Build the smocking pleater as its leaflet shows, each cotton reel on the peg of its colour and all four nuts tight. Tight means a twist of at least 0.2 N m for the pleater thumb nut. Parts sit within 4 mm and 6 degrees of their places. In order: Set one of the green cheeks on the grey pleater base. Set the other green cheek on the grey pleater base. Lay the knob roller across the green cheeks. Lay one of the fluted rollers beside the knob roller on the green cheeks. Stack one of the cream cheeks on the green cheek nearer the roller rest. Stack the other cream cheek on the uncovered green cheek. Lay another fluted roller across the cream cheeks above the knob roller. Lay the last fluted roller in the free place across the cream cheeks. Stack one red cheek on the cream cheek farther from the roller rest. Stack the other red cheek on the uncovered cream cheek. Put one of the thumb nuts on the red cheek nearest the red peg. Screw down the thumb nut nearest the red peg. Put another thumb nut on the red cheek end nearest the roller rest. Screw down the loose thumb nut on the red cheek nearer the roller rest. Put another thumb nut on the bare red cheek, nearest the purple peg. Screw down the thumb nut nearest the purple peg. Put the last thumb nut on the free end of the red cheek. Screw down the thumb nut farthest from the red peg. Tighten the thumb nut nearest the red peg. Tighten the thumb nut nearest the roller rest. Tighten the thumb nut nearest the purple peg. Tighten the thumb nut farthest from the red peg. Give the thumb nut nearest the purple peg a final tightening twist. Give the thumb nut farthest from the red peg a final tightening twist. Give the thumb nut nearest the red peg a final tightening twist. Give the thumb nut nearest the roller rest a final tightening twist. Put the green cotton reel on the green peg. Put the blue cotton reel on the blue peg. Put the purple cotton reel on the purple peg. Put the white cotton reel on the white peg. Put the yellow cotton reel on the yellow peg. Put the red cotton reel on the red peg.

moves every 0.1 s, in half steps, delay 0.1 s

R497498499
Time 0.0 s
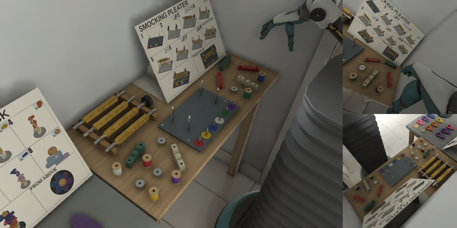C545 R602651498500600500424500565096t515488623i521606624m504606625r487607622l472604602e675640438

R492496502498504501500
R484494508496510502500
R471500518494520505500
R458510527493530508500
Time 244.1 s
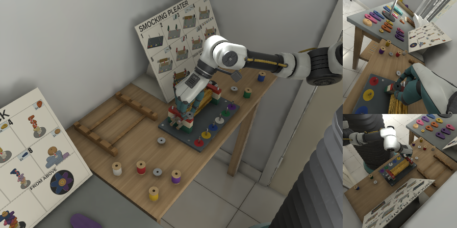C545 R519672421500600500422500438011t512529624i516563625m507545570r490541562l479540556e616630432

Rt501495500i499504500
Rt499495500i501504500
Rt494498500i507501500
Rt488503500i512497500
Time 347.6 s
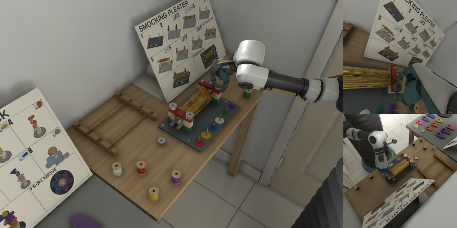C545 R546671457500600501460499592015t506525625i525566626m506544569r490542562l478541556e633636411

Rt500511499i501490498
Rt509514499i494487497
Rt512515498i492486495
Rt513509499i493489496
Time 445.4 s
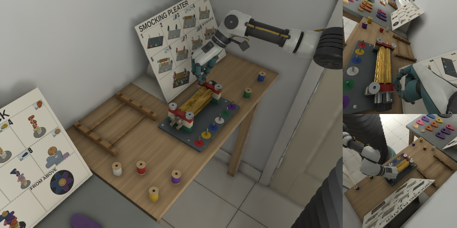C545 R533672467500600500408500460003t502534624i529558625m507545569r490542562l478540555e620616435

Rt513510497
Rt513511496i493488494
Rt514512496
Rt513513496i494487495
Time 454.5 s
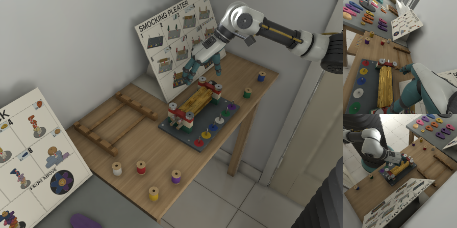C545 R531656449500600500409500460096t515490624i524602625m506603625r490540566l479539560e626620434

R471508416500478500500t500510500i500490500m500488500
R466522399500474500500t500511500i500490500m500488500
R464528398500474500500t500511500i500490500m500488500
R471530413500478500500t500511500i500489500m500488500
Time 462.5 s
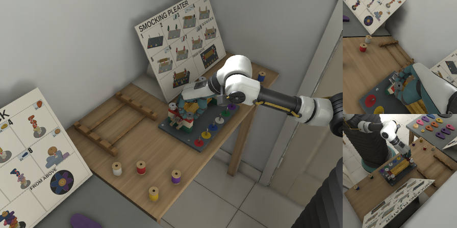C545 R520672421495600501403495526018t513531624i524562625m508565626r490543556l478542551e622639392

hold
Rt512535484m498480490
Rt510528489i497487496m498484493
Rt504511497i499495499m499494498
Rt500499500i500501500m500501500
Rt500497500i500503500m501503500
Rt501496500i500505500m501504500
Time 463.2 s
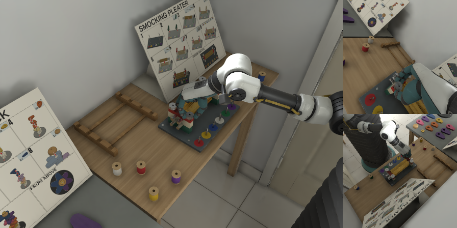C545 R520672421495600501403495522021t513529624i525564625m507566626r490543556l478542551e622639393

Rt502492500i500509500m500507499r500499502l500499501
Ri499506500m499505499r500498506l501498505
Rt501497500i499502500m499502500r500499504l500498504
Rr500499503l501498504
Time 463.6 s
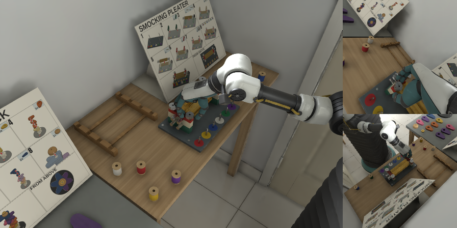C545 R520672421495600501403495523036t515521624i524572625m507572625r490541560l478540554e622639393

Rm499499500r500498503l501499504
Rr500498504
Rl500501503
Rr500500502l500500501
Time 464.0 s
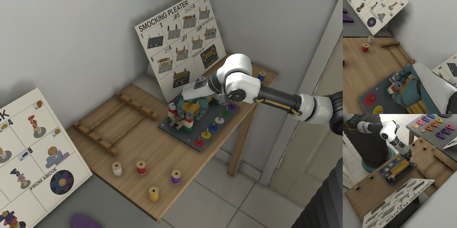C545 R520672421495600501403495523034t515522624i524571625m506571625r490539564l479539558e622639393

Rr500501501l500500501
Rr500501501
Rr500501501
R501498499
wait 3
R501478499
R500460500500498500500
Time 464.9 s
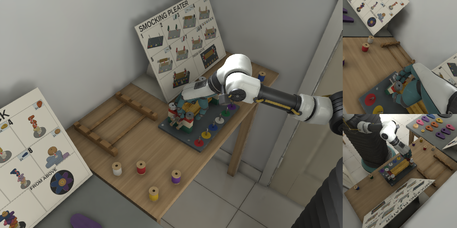C545 R520672421495600501403495523034t515522624i524571625m506571625r490540566l479539559e622639393

R493452504500486500500
R486458508501472499500i500501500
R479468515501460499500t501505500i500499500m500498500r500500499l500500499
R476480518500454497500t500499500i500501500m500501500r499500500l501500500
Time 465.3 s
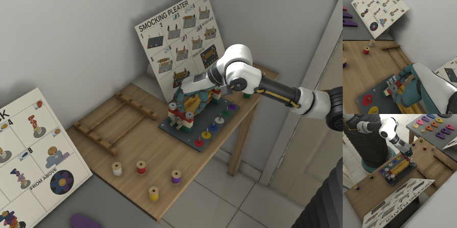C545 R519665422495600501401495514034t515522624i524571625m506571625r490540566l479539559e619637397

R474488520500450497500t500504500i500498500m500498500r500500499
R473492518500450497500t500498500i500500501m500501500r500500501l500500501
R473494518500450497500
R474496517500450497500m500501500
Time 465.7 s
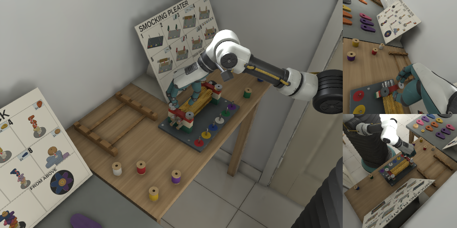C545 R514663426497600500402497481030t515525624i524570625m506570625r490540566l479539559e612631407

R476500518501450499500i500500499
R479504515501454499500
R483506514500462500500
R489508508500472500500
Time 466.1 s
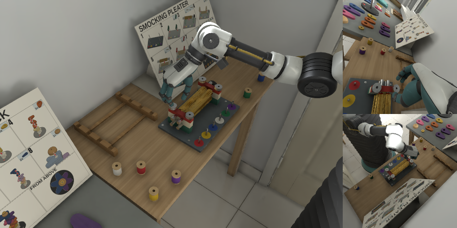C545 R509664430499600500414499449033t515523624i524570625m506571625r490540566l478539560e601621412

R494510503500484500500
R499510499
R501506499
R501500499
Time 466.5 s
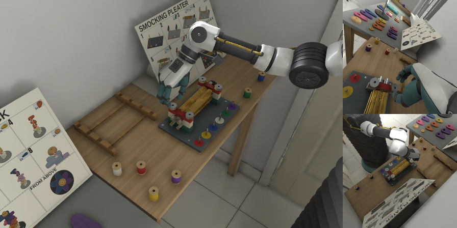C545 R507666431500600499421499438033t515523624i524571625m506571625r490540566l478539560e595616413

hold
hold
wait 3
R500508500499498504500
R500520503497496508500
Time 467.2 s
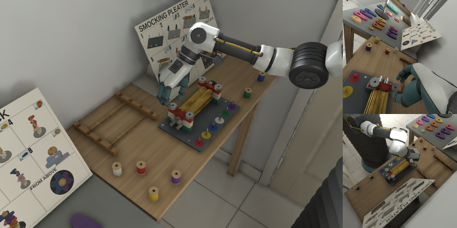C545 R507667431500600499421499438033t515523624i524571625m506571625r490540566l478539560e595616413

R501524501
R503518500
R503508497
hold
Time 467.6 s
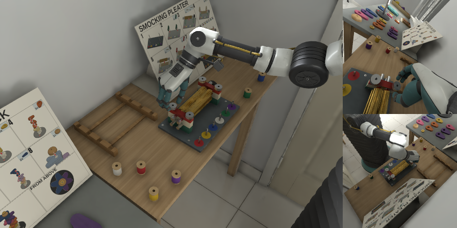C545 R506672432496600498422496437033t515523624i524571625m506571625r490540566l478539560e595616414

R501496496
Rt500504500i500497500m500495500
hold
Rt500504500i500497500m500495500
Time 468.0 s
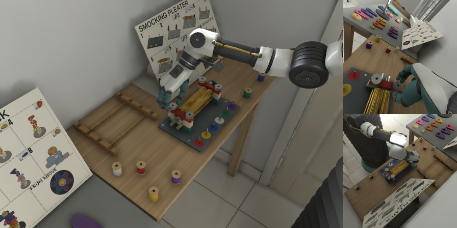C545 R506672432496600498422496437030t515524624i524569625m506569625r490540566l478539560e595616414

Rt500503500i500497500m500495500
Rt500503500i500497500m500496500
Rt500503500i500496500
Rt500499500m500500499
Rt500506499i499498500m500496499r500500499l500500499
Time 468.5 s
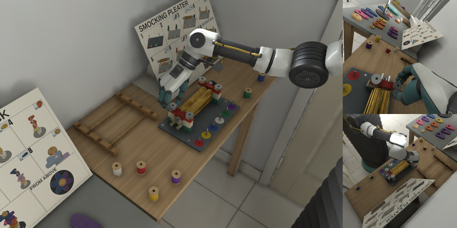C545 R506672432496600498422496437022t515527624i524565625m506564625r490540566l478539560e595616414

Rt502520494i498492498m500490496r500500497l501500497
Rt502524492i498490497m500488496
Rt502521493m499490496r500500497l501501497
Ri499490497m499489496r500500497l501500497
Rt501519494r500500497l501500498
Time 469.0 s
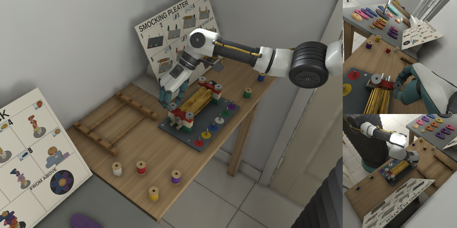C545 R506672432496600498422496437019t516530624i523565625m506563625r490540563l479539557e595616414

Rt501518494i499491497m500491496r500500497l500500498
Rt501516495i499492498m500492497r500500497l500500498
R501496499500502500500t500514496i499493498m500493497l500500498
R503496497500512500500r500501498l500501498
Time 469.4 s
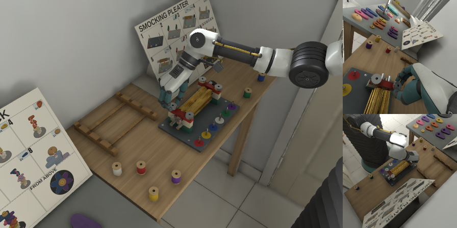C545 R506672432496600498422496437019t516530624i524565625m506562625r490540559l479539554e595616414

R503496497499524501500t500513496i499494498r500501498
R503496497499530501500l500501499
R503496497500532500500t502512497m500493498r499501499l500501499
R503496497501534501500t503513497
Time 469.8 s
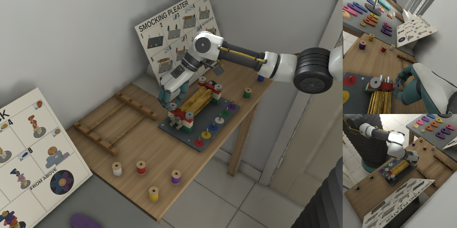C545 R506672432496600497413495450019t513530624i524564625m506563625r490541557l479541552e599620413

R501496496501534501500t504515496i499494498m500492497r500501499l500501499
R501496496500534500500t504516495i499493498m500491496r500502499
R501496496500532500500t505518495m499490496
R501496496500532500500t505517495
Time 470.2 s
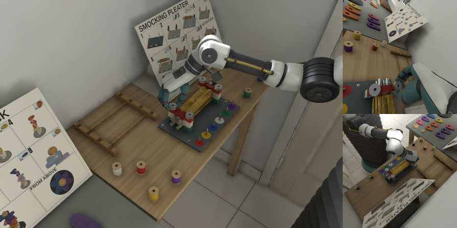C545 R506672431495600499404495471019t513530624i524564625m507563626r490542556l478542551e604625410

R501496496501532501500
R501496496500526500500
R501496496500516500500
R500496497500512500500t507516495m500491496
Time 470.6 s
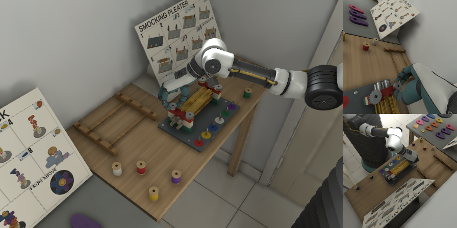C545 R506672431495600500401495490018t512530624i524563625m505563626r490543556l478542551e607628406

R501496499500500500500
hold
hold
hold
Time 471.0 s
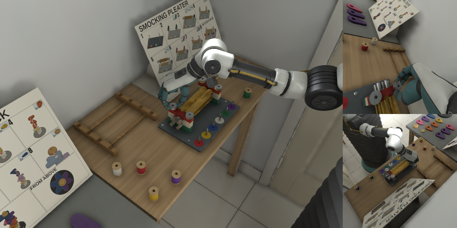C545 R506672431495600500401495491018t513530624i524563625m506563625r490543556l478542551e607628406

Rt507516495i498494498
hold
Rt509527490i497488496m500486494l500500501
Rt509534485i497484494m500483491
R501496496500508500500m499482491
R501496496500518500500t508535484i498483494l501500500
